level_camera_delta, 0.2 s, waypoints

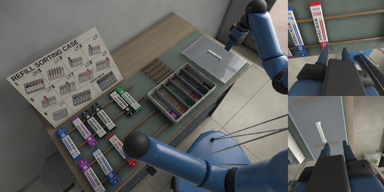R 420 721 689, -7 99 8, 76 0 65, 44. L -60 753 164, -5 99 14, 91 -1 41, 44. Base. Camera 830, -4 87 48, 100 5 0

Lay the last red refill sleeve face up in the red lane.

R500500500500500500500 L483501470501473502500 B500500500
